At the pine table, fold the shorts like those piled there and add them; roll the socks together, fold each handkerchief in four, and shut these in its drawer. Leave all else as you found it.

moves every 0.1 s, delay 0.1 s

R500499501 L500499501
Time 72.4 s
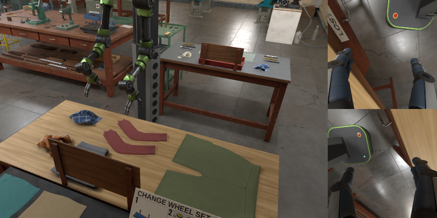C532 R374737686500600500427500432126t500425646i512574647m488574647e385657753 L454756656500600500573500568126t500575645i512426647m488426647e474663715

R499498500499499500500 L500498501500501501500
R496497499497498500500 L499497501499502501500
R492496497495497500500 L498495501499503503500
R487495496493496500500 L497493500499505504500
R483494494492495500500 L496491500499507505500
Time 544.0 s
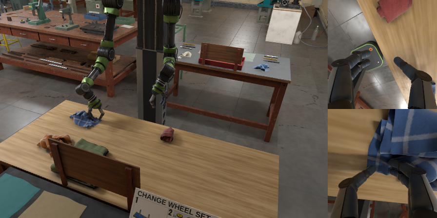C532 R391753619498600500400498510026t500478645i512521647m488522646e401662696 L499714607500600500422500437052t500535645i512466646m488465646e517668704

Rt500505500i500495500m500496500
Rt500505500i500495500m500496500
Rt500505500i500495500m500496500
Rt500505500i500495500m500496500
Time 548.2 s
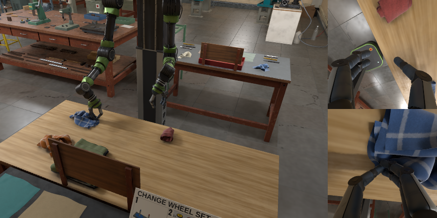C532 R391752619498600500400498510000t500500642i512501646m488501645e402662697 L499715607500600500422500437052t500535645i512466646m488465646e517668704

R504482500t500519487i500481488m500483490
R504482500
R505482499
R506482498
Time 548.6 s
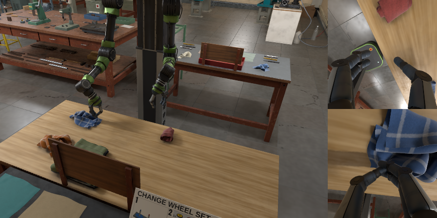C532 R392746619498600500400498510000t500501641i512499645m488500644e403663699 L499714607500600500422500437052t500535645i512466646m488465646e517668704

R507482498
R507483498
R507486499
R506490499
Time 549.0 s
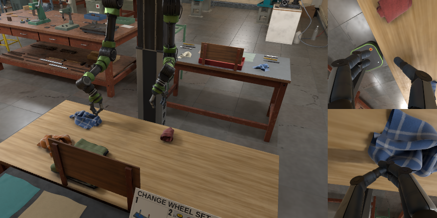C532 R394740618498600500400498510000t500501641i512499645m488500644e404664700 L499714607500600500422500437052t500535645i512466646m488465646e517668704

R503494500
hold
hold
hold
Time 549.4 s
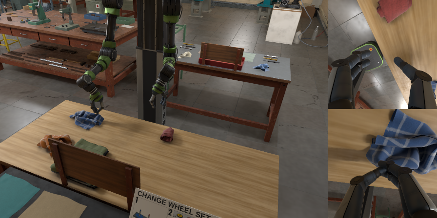C532 R395738618498600500400498510000t500501641i512499645m488500644e404664700 L499714607500600500422500437052t500535645i512466646m488465646e517668704

hold
R501499501500500501500
R501498500
R501496500
R501493499499502500500
R501489499498503500500
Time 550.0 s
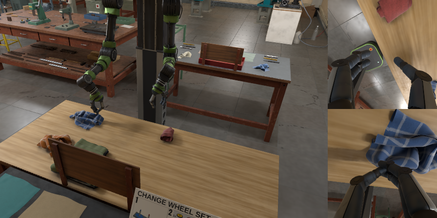C532 R395738617497600500401497510000t500501641i512499645m488500644e405664700 L499714607500600500422500437052t500535645i512466646m488465646e517668704

R501486499497503500500
R501482498497504500500
R502479497496505500500
R502475496495506500500
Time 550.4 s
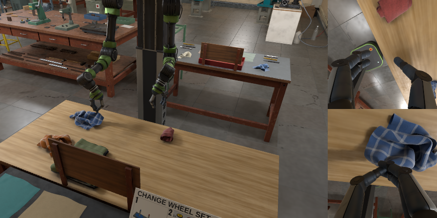C532 R396733616497600497401497514000t500501641i512499645m488500644e405665703 L499714607500600500422500437052t500535645i512466646m488465646e517668704

R503471495494506501500
R503468494494507501500
R503467494494507501500
R503466494494508500500
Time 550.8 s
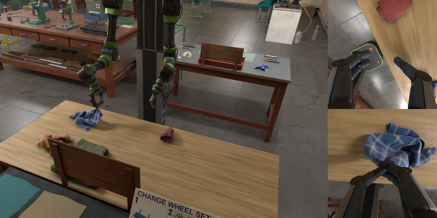C532 R397723614495599490402498522000t500501641i512499645m488500644e407666707 L499714607500600500422500437052t500535645i512466646m488465646e517668704

R503466494494508500500
R503466494494508500500
R503466494493508501500
R503466494493508501500
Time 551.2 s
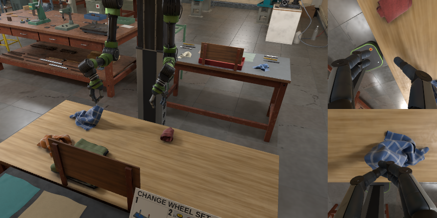C532 R398711611494598484405499531000t500501641i512499645m488500644e408667709 L499714607500600500422500437052t500535645i512466646m488465646e517668704

R503466494493507501500
R503466494494507500500
R503466494493506500500t500513493i500489493m500489494
R503465494493506500500
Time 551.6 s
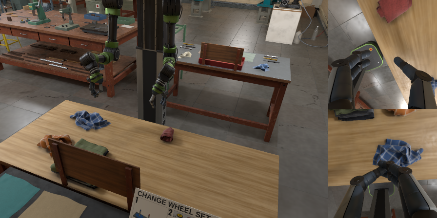C532 R398699609491597476408501540000t500501641i512499645m488500644e408667710 L499714607500600500422500437052t500535645i512466646m488465646e517668704

R503465494493506500500
R503465494493505500500t500510494i500491494m500491495
R503466494493505500500t500505496i500494496m500495497
R503466494493505500500t500502499i500497499m500497499
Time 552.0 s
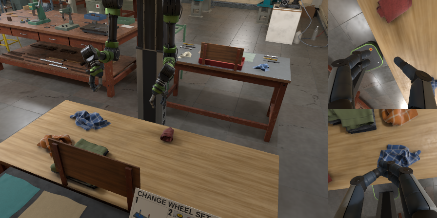C532 R399687606489594469411505545000t500501642i512501645m488501645e409667709 L499714607500600500422500437052t500535645i512466646m488465646e517668704

R503466494493506500500t500498501i500499500m500501500
R503466494493506500500t500495502i500502501m500503501
R503466494493505500500i500502500
R502465494493505500500i500502500
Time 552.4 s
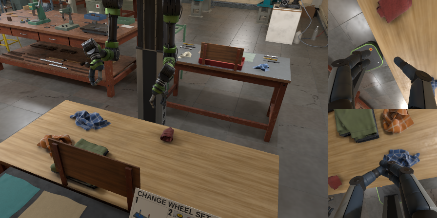C532 R400675603487592462414509551000t500499642i512502646m488503646e409667708 L499714607500600500422500437052t500535645i512466646m488465646e517668704

R502465494493505500500t500496501m500502501
R502466494493505500500
R502467494493505500500
R503468494493505500500t500496502i500502501
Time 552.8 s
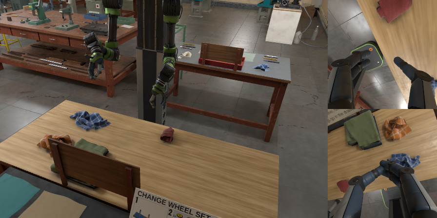C532 R401663601484588456418513555000t500498642i512503646m488503646e409666704 L499714607500600500422500437052t500535645i512466646m488465646e517668704

R503470495494505500500
R502473496494504500500m500503501
R502476496495504500500t500495501i500502501
R501480497496503500500i500503501
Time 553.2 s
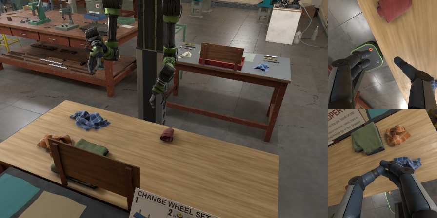C532 R402653598481585450421517558000t500498642i512503646m488503646e409665701 L499714607500600500422500437052t500535645i512466646m488465646e517668704

R501484498497503500500
R501488499497502500500
R501491499t500501500i500499499m500498499
Rt500513494i500489495m500489495
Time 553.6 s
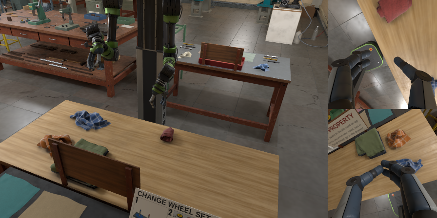C532 R402648597480583448423519560000t500493643i512505647m488506646e409664699 L499715607500600500422500437052t500535645i512466646m488465646e517668704

R500497501t500522487i500481489m500481490
Rt500522486i500481489m500482489
Rt500513492i500488493m500488493
Rt500505497i500494497m500494497
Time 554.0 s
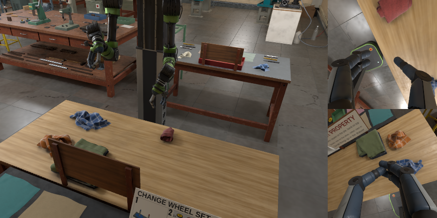C532 R402647597480582447423520560000t500500640i512501645m488501644e409664699 L499714607500600500422500437052t500535645i512466646m488465646e517668704

Rt500499501i500499500m500499500
Rt500494503i500504502m500504502
Rt500494503
hold
Rm500502501
hold
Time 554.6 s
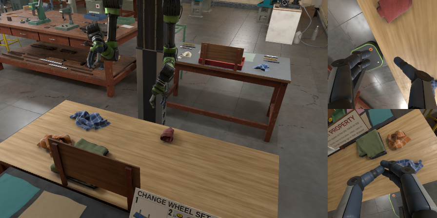C532 R402647597480582447423520560000t500495643i512505646m488505646e409664699 L499714607500600500422500437052t500535645i512466646m488465646e517668704

Rt500501500i500499500m500499500
Rt500513494i500490495m500490495
Rt500522487i500481490m500481490
Rt500522486i500481489m500481489
Rt500512492i500490494m500490494
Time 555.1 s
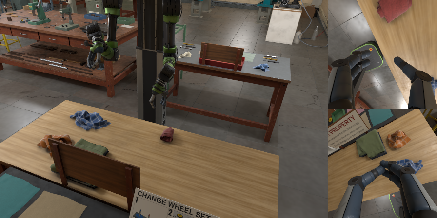C532 R402647597480582447423520560000t500500640i512501645m488501645e409664699 L499714607500600500422500437052t500535645i512466646m488465646e517668704

Rt500505498i500496498m500496498
Rt500482508i500516506m500519508
Rt500448511i500552509m500549509
Rt500434507i500561506m500570502
Rt500441498i500558497
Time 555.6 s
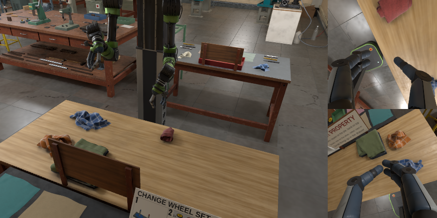C532 R402647597480582447423520560043t500471651i512530654m488530654e409664699 L499714607500600500422500437052t500535645i512466646m488465646e517668704

hold
Rt500484495m500510496
Ri500506497m500504498
Rt500501499i500500498m500500498
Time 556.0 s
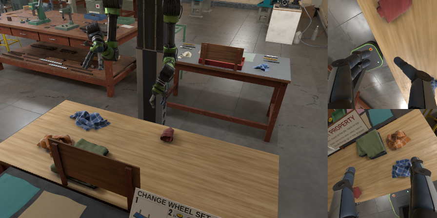C532 R402647597480582447423520560126t500425646i512574648m488573649e409664699 L499714607500600500422500437052t500535645i512466646m488465646e517668704

R499505501t500511500i500490499m500491499
R499512502501499500500t500512500i500489499m500489499
R497524503503498500500t500510499i500492499
R496534504505498500500t500510500i500491499m500492499
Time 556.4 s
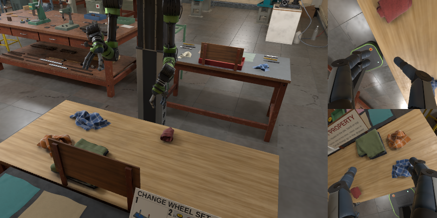C532 R402650597480583448422519560112t500435646i512564648m488564648e409665701 L499715607500600500422500437052t500535645i512466646m488465646e517668704

R495543505506497500500t500511500i500490499m500491499
R495548505506497500500t500512500i500490499m500490499
R494551505506496500500t500511500i500489500m500489500
R494553505506496500500t500511500i500488500m500488500
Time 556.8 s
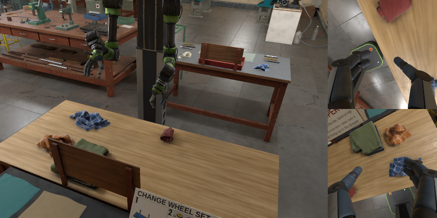C532 R400665598482586453420515559088t500448646i512553646m488553647e409666707 L499714607500600500422500437052t500535645i512466646m488465646e517668704

R494553505507496499500t500511500i500487500m500488500
R494552505507496499500t500511500i500488500m500488500
R494552505507496500500t500506500i500494500m500493500
R494552505506496500500t500507499i500495500m500495500
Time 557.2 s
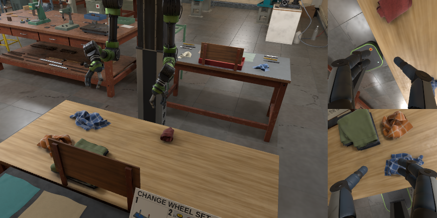C532 R398684600485590460418511556061t500460646i512539646m488539647e409667711 L499714607500600500422500437052t500535645i512466646m488465646e517668704

R495550504506496500500t500502500i500498500m500498500
R495547504506497500500t500505500i500496500m500496500
R496538504505497500500t500515497i500488498m500487498
R497529503503498500500t500501500i500499500m500499500
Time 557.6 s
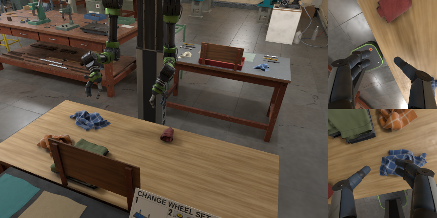C532 R396701601486593466415507553052t500465646i512535647m488535647e409667712 L499714607500600500422500437052t500535645i512466646m488465646e517668704

R498517502502499500500t500498500i500500501m500500501
Ri500503501m500503501
Ri500501500m500501500
hold
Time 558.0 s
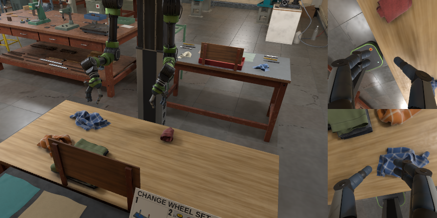C532 R395707601487594468415506552049t500467645i512533647m488533647e409667711 L499714607500600500422500437052t500535645i512466646m488465646e517668704

hold
R501501502
R502503503501500499500
R503506505502500499500
R504509506503500499500
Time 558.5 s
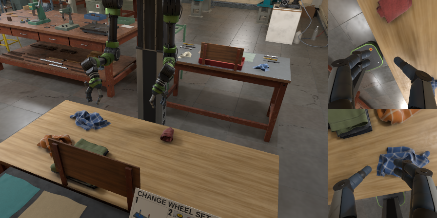C532 R396708602488594469415506552049t500466645i512533646m488533647e409667712 L499714607500600500422500437052t500535645i512466646m488465646e517668704

R506512507503500499500
R507515508504500499500
R507518509505500498500
R507520510506500498500
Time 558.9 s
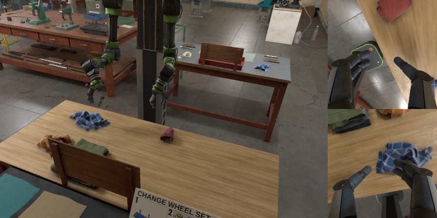C532 R398714604489596474415504552049t500466645i512533646m488533647e409668712 L499714607500600500422500437052t500535645i512466646m488465646e517668704

R507520510506500498500
R507521509506500498500
R506521509506500498500
R506522508506500498500
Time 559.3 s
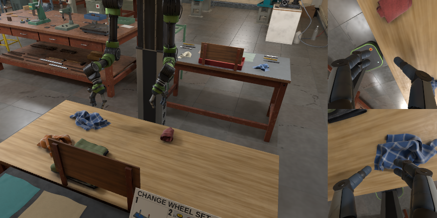C532 R401721608491598481415503552049t500466645i512533646m488533647e410668712 L499714607500600500422500437052t500535645i512466646m488465646e517668704

R506522507506500498500
R505522507506500498500
R505523506506500498500
R504523506506500498500
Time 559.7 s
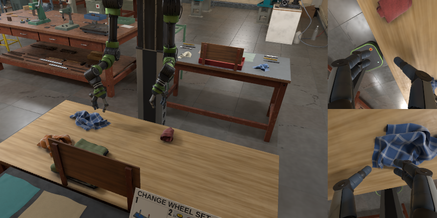C532 R402729610494599488415501552049t500466645i512533646m488533647e409667710 L499714607500600500422500437052t500535645i512466646m488465646e517668704

R504523505506500498500
R503523504506500498500
R502523503506500498500
R501524502506500498500
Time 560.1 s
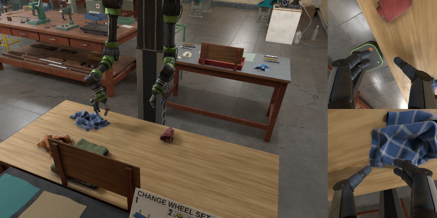C532 R404738611496600496415499552049t500466645i512533646m488533647e409666706 L499714607500600500422500437052t500535645i512466646m488465646e517668704

R501524502505500499500
R501524501504500499500
R501523502
R500520501
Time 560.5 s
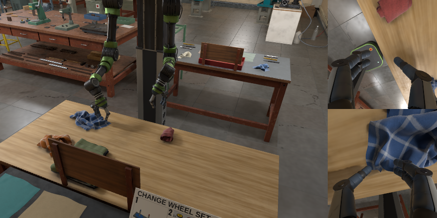C532 R404746611498600501415497552049t500466645i512533646m488533647e407665701 L499714607500600500422500437052t500535645i512466646m488465646e517668704

R500518502
R500514501
R500511501
R500508500
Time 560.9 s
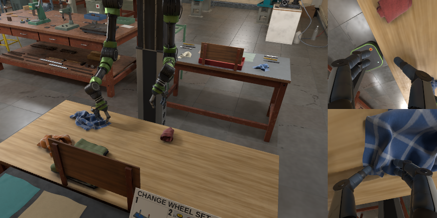C532 R404752612498600501415497552049t500466645i512533646m488533647e407664699 L499714607500600500422500437052t500535645i512466646m488465646e517668704

hold
hold
R500500501
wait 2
Rt500504500i500495500m500495500
hold
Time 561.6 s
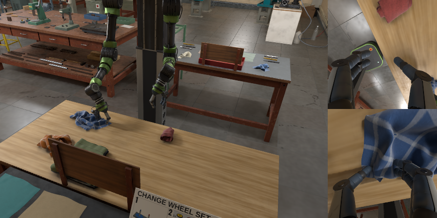C532 R404753611498600501415498552049t500466645i512533646m488533647e407663698 L499714607500600500422500437052t500535645i512466646m488465646e517668704

Rt500505500m500495500
Rt500504500i500495500m500495500
Rt500504500i500495500m500495500
Rt500504500i500495500m500495500
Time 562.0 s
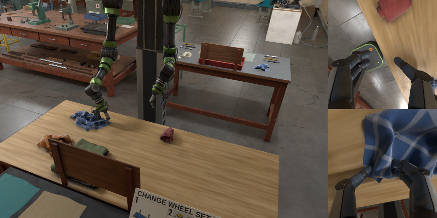C532 R404753611498600501415498552038t500472645i512527646m488527647e407663698 L499714607500600500422500437052t500535645i512466646m488465646e517668704

Rt500504500i500495500m500495500
Rt500504500i500495500m500495500
Rt500504500i500495500m500495500
Rt500504500i500495500m500495500
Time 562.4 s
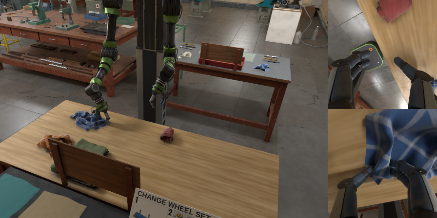C532 R404753611498600501415498552028t500476645i512521646m488521647e407663698 L499714607500600500422500437052t500535645i512466646m488465646e517668704

Rt500504500i500495500m500495500
Rt500504500i500495500m500495500
Rt500504500i500495500m500495500
Rt500504500i500495500m500495500
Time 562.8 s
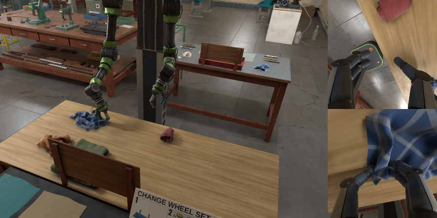C532 R404753611498600501415498552018t500481645i512516647m488516647e407663698 L499714607500600500422500437052t500535645i512466646m488465646e517668704

Rt500504500i500495500m500495500
Rt500504500i500495500m500495500
Rt500504500i500495500m500494500
Rt500504501i500495500m500494500
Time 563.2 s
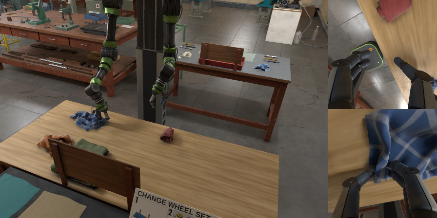C532 R404753611498600501415497552008t500485645i512510647m488510647e407663698 L499714607500600500422500437052t500535645i512466646m488465646e517668704

Rt500504501i500495500m500494500
Rt500505500i500495500m500494500
Rt500506500i500495500m500494500
Rt500506499i500494499
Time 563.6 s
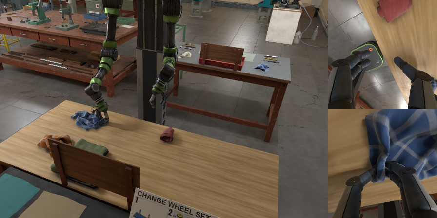C532 R404753611498600501415498552000t500489646i512506647m488505648e407663698 L499714607500600500422500437052t500535645i512466646m488465646e517668704

Rt500507497i500494498m500493497
Rt500519490i500485493m500484492
Rt500529483i500478488m500476487
Rt500532480i500475486m500474485
Ri500476486
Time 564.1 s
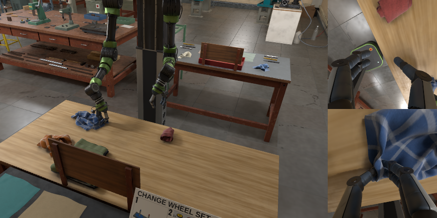C532 R404753611498600501415498552000t500490646i512504647m488504648e407663698 L499715607500600500422500437052t500535645i512466646m488465646e517668704

hold
R500500502t500531481
hold
R499500502
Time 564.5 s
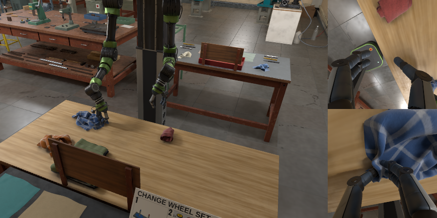C532 R404753611498600501415498552000t500492645i512503647m488503647e407664698 L499714607500600500422500437052t500535645i512466646m488465646e517668704

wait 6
R499500501
hold
hold
R500500501500500501500
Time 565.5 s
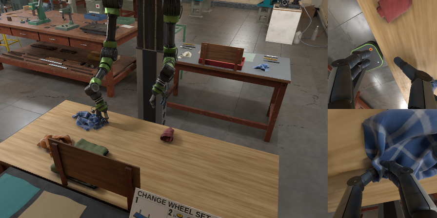C532 R404753612498600501415498552000t500492645i512503647m488503647e407664698 L499714607500600500422500437052t500535645i512466646m488465646e517668704

hold
hold
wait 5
R499497501
R499494501499500500500
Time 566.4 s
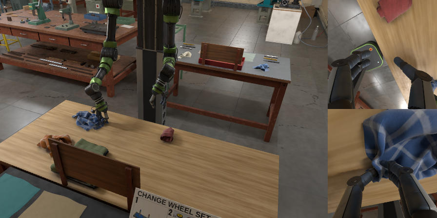C532 R404753612497600501415497552000t500492645i512503647m488503647e407664698 L499714607500600500422500437052t500535645i512466646m488465646e517668704

R500489501
R500485501498501500500
R500481500
R500478499498501501500
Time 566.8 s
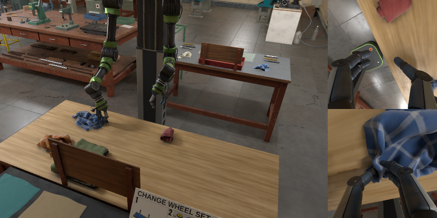C532 R403749612497600500415498553000t500492645i512503647m488503647e407665701 L499714607500600500422500437052t500535645i512466646m488465646e517668704

R500474499497501501500
R500471499497501501500
R500467499496501501500
R500465499496501500500
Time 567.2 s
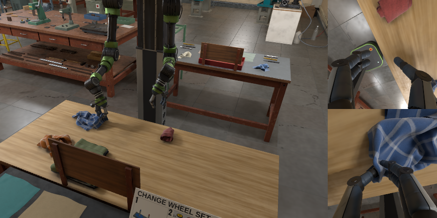C532 R403740611496600497416498554000t500492645i512503647m488503647e408666706 L499714607500600500422500437052t500535645i512466646m488465646e517668704

R500463498496501501500
R500462498496501501500
R500462497496501501500
R500461497496502501500
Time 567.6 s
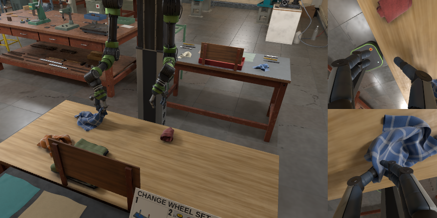C532 R403728610495600492416500555000t500492645i512503647m488503647e409667709 L499714607500600500422500437052t500535645i512466646m488465646e517668704

R500462497496502500500
R500462497496502500500
R500462497496501501500
R500462497496501501500
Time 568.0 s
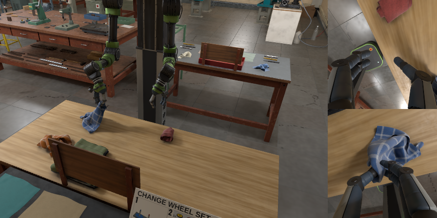C532 R403714608494599487418503557000t500492645i512503647m488503647e410667710 L499714607500600500422500437052t500535645i512466646m488465646e517668704

R500462497496501501500
R499462497496502501500
R499461497495502501500
R500462496495502501500
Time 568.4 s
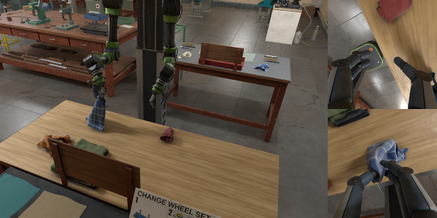C532 R403701607492598482418504558000t500492645i512503647m488503647e410667709 L499714607500600500422500437052t500535645i512466646m488465646e517668704

R500462496494502501500
R500462496494502501500
R499462496494502502500
R499462495494502502500
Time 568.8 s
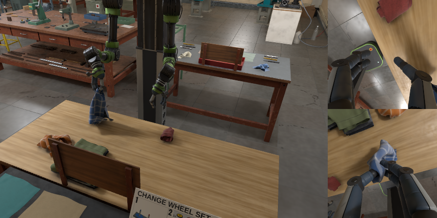C532 R403688605491596475420507559000t500492645i512503647m488503647e409667708 L499714607500600500422500437052t500535645i512466646m488465646e517668704

R500462494494502502500
R500462495494502501500
R500462495494502501500
R499462494494502501500
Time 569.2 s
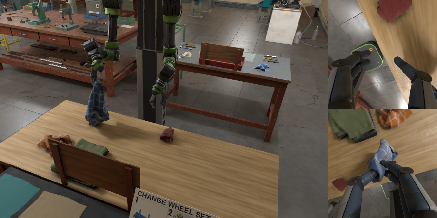C532 R402675603488594469421510561000t500492645i512503647m488503647e409666705 L499715607500600500422500437052t500535645i512466646m488465646e517668704

R499462494494502502500
R499463494494502502500
R500465494494502502500
R500468495495502501500
